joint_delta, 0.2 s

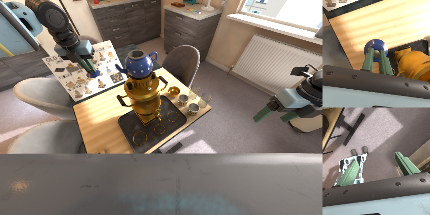R joints 126 85 -98 131 -83 97 -134, 331 -383 1052, 0 -1 -100, 0 -100 1, 88. L joints 126 48 -104 86 94 -83 43, 575 324 1078, 18 2 -98, 11 -99 0, 14. Torso joints 469. Base. Head 0 54. Camera 145 0 1377, 58 0 -81, 0 -100 0

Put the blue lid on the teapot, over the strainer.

R502501501501501501500500 L540467521502528451534486 B500500500
